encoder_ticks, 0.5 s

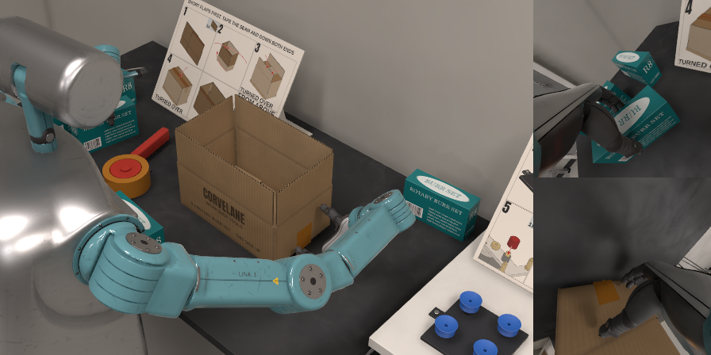R joints 65 16 -40 43 88 -99 139, 569 -103 855, 11 95 -30, -69 -15 -71, 86, tips 15 -4 125, 21 97 125, 4 97 125. L joints 79 77 -86 102 48 -90 116, 443 542 867, 0 -1 -100, -8 -100 1, 72, tips 15 -3 125, 21 -90 125, 4 -90 125. Torso joints 272. Base. Camera -268 -963 1984, 49 60 -64, 77 -64 0
2791,2235,1596,2537,3046,917,3626,86,15,-4,125,21,97,125,4,97,125,2942,2927,1065,3204,2596,1027,3363,72,15,-3,125,21,-90,125,4,-90,125,272,0,0,2048

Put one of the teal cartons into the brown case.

2791,2235,1596,2537,3046,917,3626,87,15,-4,125,21,97,125,4,98,125,2942,2927,1065,3205,2596,1027,3363,32,15,-20,125,21,-75,125,4,-74,125,272,0,0,2048
